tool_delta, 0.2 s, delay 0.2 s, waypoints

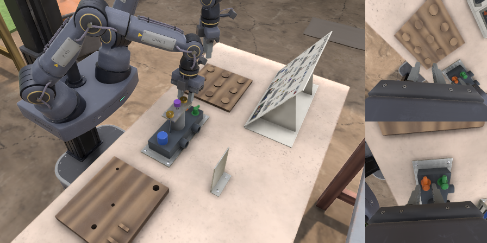R 16 729 768, -9 98 -15, 85 0 -52, 28. L 103 630 953, 0 100 0, 22 0 -98, 31. Base. Camera 806, 1 73 68, 100 -1 0

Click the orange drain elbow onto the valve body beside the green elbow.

R492499450500500501500 L500500500500500501500 B500500500
